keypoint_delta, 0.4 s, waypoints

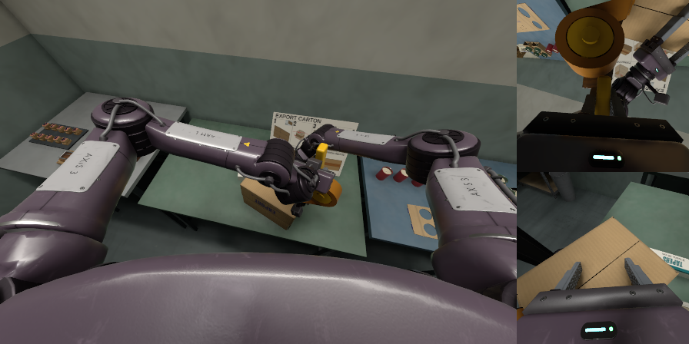R 60 639 372, -68 69 -26, -35 0 94, 80. L 188 447 294, 55 58 60, -81 19 55, 22. Base. Camera 848, 0 84 54, 100 0 0

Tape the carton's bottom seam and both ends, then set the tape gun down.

R500504498500503502503503503 L496502504513498490478508514 B500499500
